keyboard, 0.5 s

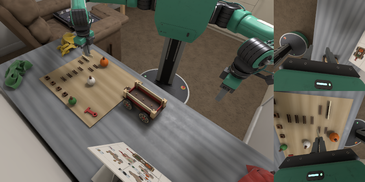R -243 590 738, 0 100 0, 44 0 90, 4. L 376 494 401, -2 100 0, -66 -1 -75, 46. Camera 724, 5 78 63, 100 -6 0

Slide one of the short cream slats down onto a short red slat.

R> d90 r1 s74 q17 x4
